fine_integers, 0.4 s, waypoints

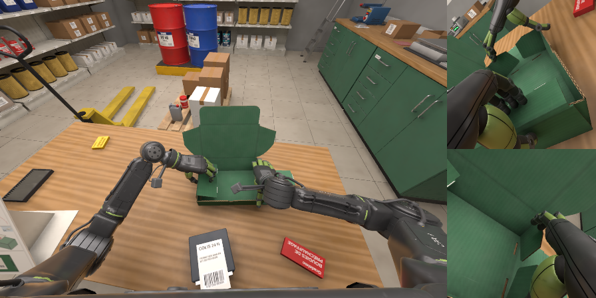R 402 -133 870, 10 -1 -99, 99 -6 10, 96, tips 15 -36 106, 21 129 107, 4 130 108, -12 131 104, -31 125 83. L 421 71 875, 2 -21 -98, -8 98 -21, 44, tips 14 -17 124, 21 -74 125, 3 -77 125, -13 -73 122, -27 -74 110. Base. Head -1 48. Camera 101 -1 1412, 67 -1 -74, -2 -100 0
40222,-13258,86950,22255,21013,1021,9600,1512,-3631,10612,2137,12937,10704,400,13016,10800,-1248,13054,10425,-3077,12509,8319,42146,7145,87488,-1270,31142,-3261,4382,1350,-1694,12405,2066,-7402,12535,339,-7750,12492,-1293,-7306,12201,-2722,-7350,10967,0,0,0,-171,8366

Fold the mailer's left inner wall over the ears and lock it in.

40222,-13258,85150,22198,20953,1290,9600,1522,-3661,10573,2130,12940,10699,409,12944,10856,-1241,13058,10418,-3047,12456,8374,41973,7119,86919,-1200,31235,-3094,2925,1544,-2388,12331,2071,-7167,12456,444,-7567,12526,-1266,-7111,12194,-2714,-7334,10966,30,-26,9,-164,8363
